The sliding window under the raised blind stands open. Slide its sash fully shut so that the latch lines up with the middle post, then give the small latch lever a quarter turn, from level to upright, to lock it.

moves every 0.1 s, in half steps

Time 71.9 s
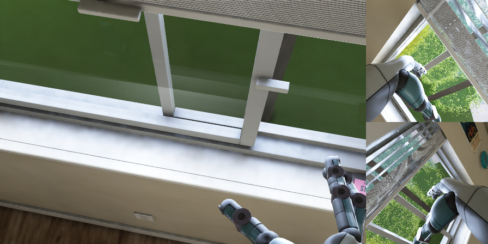C568 R522664293465532588593505536119t521486652i530630654m506630655e531751189 L350671341588523543547479414119t521514652i530370654m506370654e233726324

hold
R501508504499500498500t500503501i500497501m500496500
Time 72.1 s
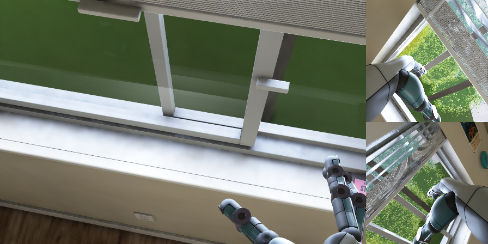C568 R522664293465532588593504536119t521487652i530629654m506630655e531751189 L350671341588523543547479414119t521514652i530370654m506370654e233726324

R502520511498500494500t500507501i500493501m500493500
R503532519497500492500t500510501i500490501m500490500
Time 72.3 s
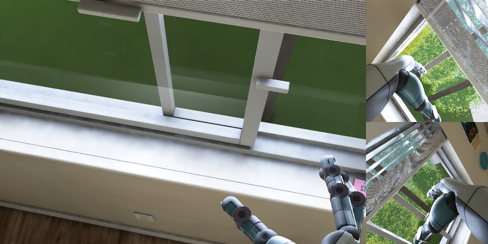C568 R523666294466533588593502536111t521492653i530623655m506625654e532753190 L349671341588523543547479414119t521514652i530370654m506370654e233726324

R505540525496500491500t500510500i500490500m500490500
R507544529495500489500t500510500i500491500m500489500e520540540
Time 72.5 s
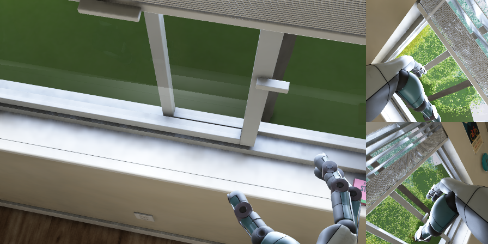C568 R523671297467535587593500536098t522499653i530617655m506618654e534757195 L350671341588523543547479414119t521514652i530370654m506370654e233726324

R506544530497498488500t500510500i500491500m500489500e506532506
R504554534495498486500t500511500i500490500m500489500e486516454
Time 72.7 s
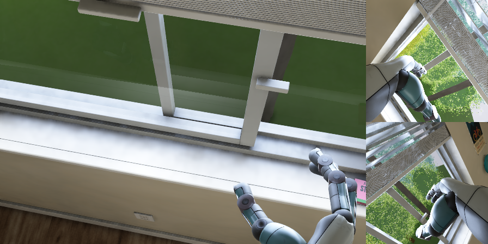C568 R524676300468538587593496536085t522505653i530611655m506610654e535760197 L350671342588523542547479414119t521514652i530370654m506370654e233726324

R504570538495500482500t500505500i500491500m500495500e472508423
R507584546493500478500t500504500i500497500m500495500e466502417
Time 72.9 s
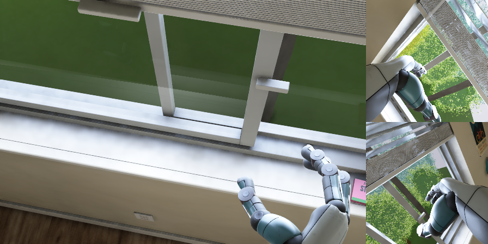C568 R524683305470542586593490537076t522509653i530605655m506607654e533761190 L349671341588523543547479414119t521514652i530370654m506370654e233726324

R510594554492500477500t500499500i500501500m500499500
R512598560490500475500t500509500i500496500m500496500
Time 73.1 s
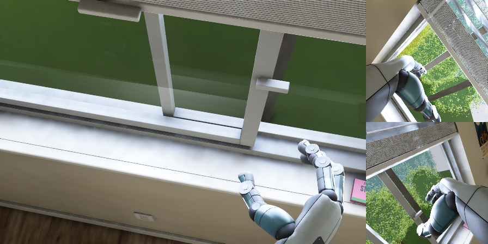C568 R525693310474547585591484537075t522509653i530606655m506605655e530762182 L349671341588523543547479414119t521514652i530370654m506370654e233726324

R511598563490498475500t500501500i500499500m500499500
R510598561493498476500t500502500m500499500
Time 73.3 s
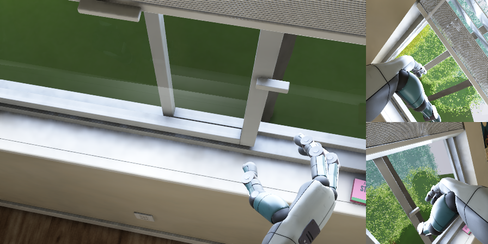C568 R527703316477552583589477539070t522513653i530603655m506604655e528762178 L350671342588523542547479414119t521514652i530370654m506370654e233726324

R508596558493500476500i500500499
R507596556493500476500i500499500
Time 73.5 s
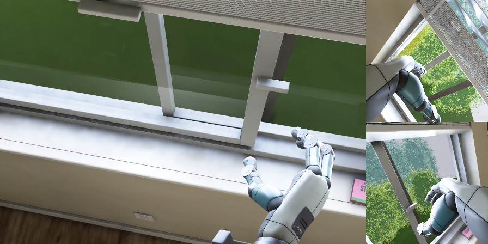C568 R527713322482555581587470539070t522513653i530603654m506604655e526762175 L350671341588523543547479414119t521514652i530370654m506370654e233726324

R508596558490500475500e499500496
R508594562492498477500
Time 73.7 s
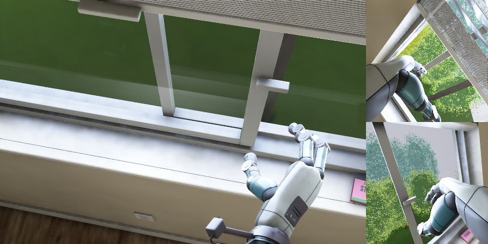C568 R528723328487559580584464541070t522513653i530603655m506604655e526762175 L349671341588523543547479414119t521514652i530370654m506370654e233726324

R510586568494500480500
R509572571494500485500
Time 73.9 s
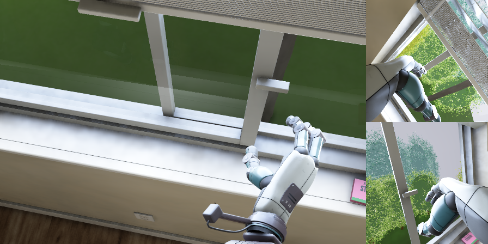C568 R530731335490561578581459542070t522513653i530603655m506604655e527761177 L350671341588523543547479414119t521514652i530370654m506370654e233726324

R508556572498500489500
R505540564498500494500
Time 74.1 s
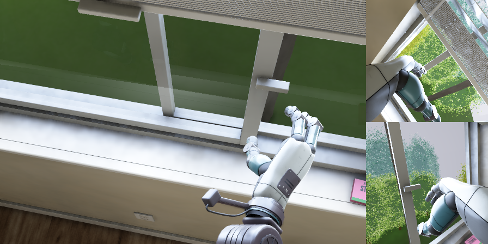C568 R530737342492562578580457543070t522513653i530603655m506604655e529761181 L350671341588523543547479414119t521514652i530370654m506370654e233726324

R505526550
R504514531
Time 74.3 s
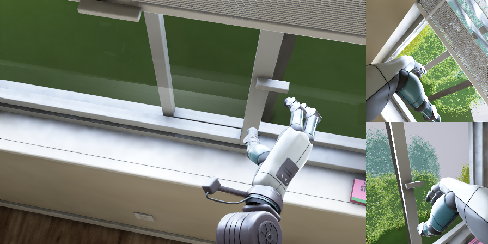C568 R531739346493563577579457543070t522513653i530603655m506604655e531762186 L350671342588523543547479414119t521514652i530370654m506370654e233726324

hold
hold
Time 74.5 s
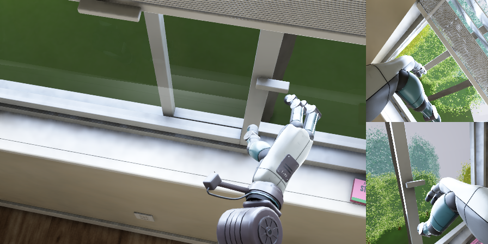C568 R531740347493563577579457543070t522513653i530603655m506604655e532762188 L350671342588523543547479414119t521514652i530370654m506370654e233726324

hold
hold
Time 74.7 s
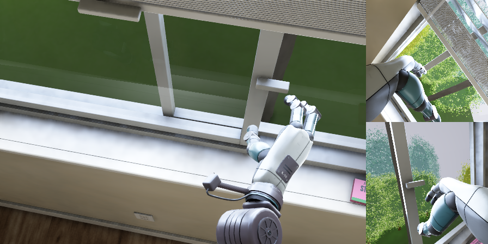C568 R531739347493563577579457543070t522513653i530603655m506604655e532762188 L349671341588523543547479414119t521514652i530370654m506370654e233726324

R495500513
R487500528
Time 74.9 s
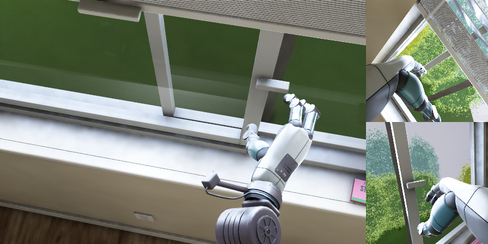C568 R530739349493563578579457543070t522513653i530603655m506604655e533762189 L349671341588523543547479414119t521514652i530370654m506370654e233726324

R476502536
R466502532
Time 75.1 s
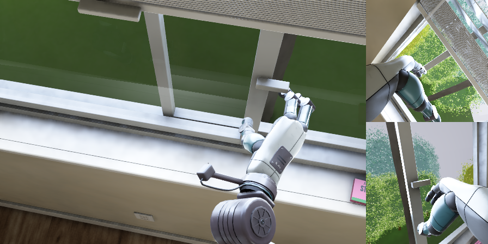C568 R528740352493563577580457543070t522513653i530603655m506604655e534763193 L350671341588523543547479414119t521514652i530370654m506370654e233726324

R458500524
R450500515502498499500
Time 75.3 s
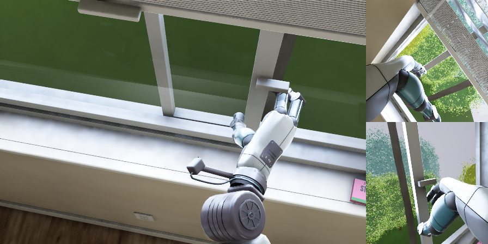C568 R523740354493563578580457542070t522513653i529604655m506604655e536764197 L350671342588523543547479414119t521514652i530370654m506370654e233726324

R431500513503496501500
R409502518504492502500i502497500
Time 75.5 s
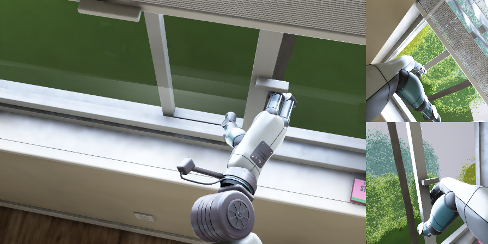C568 R519740354492562578580457541076t522513653i524615654m506604655e537764200 L351671341588523543547479414119t521514652i530370654m506370654e233726324

R384500528506488501500i504489500
R368498534504486499500i506483501m500499500
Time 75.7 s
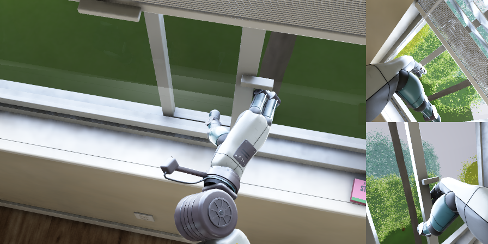C568 R510740356490560580581458541077t522513653i523617653m505604655e538765205 L352671341587523543547480414119t521514652i530370654m506370654e233726324

R362498535503484498500i507480501
R365500533503484498500i507478501
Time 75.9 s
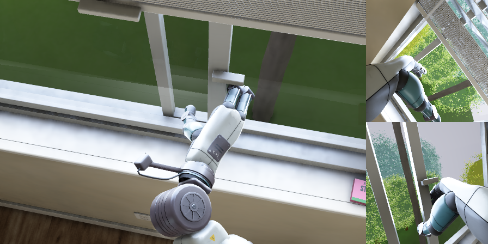C568 R498740359488558580580458543074t522513653i525612653m505603655e540767214 L350671341588523543547479414119t521514652i530370654m506370654e233726324

R377502528503484498500i507478501
R389502525503484498500i506479500e510514590
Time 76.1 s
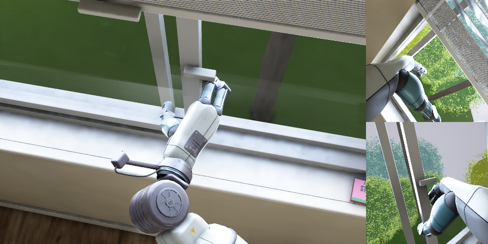C568 R487740361485557581579458545072t522513653i527608654m506603655e542770224 L350671341588523543547479414119t521514652i530370654m506370654e233726324

R408500521503486498500i506480500
R425500514i505480500
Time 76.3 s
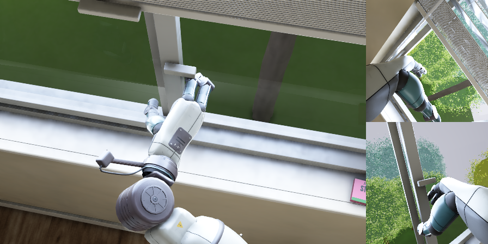C568 R480740363483556581578457546070t522513653i530604654m506603655e542770232 L351671341588523543547479414119t521514652i530370654m506370654e233725324

R440500512501492497500
R451500509i503483499
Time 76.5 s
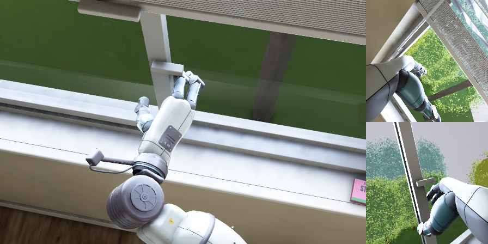C568 R476740364482556581578457546069t522513653i531602655m506603655e542771237 L350671342588523543547479414119t521514652i530370654m506370654e233726324

R457500508
R462500504
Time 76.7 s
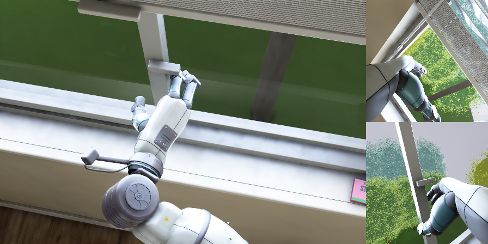C568 R475740364483556581578457546070t522513653i531604655m506603655e542772241 L351671341588523543547479414119t521514652i530370654m506370654e232726324

R463500506i502484499
Ri502482499
